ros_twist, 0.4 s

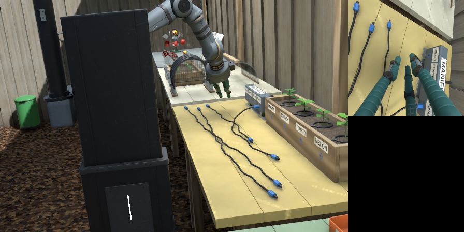R 557 -451 96, 58 -26 -78, 69 -35 63, 30. Base. Camera -1218 -93 526, 96 -6 -28, -9 -99 -9

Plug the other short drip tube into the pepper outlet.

twist: {linear: {x: 0.091, y: 0.061, z: -0.027}, angular: {x: -0.06, y: -0.23, z: 0.67}}
gripper: {position: 0.030}
cmd_vel: {linear: {x: 0.000, y: 0.000}, angular: {z: 0.000}}
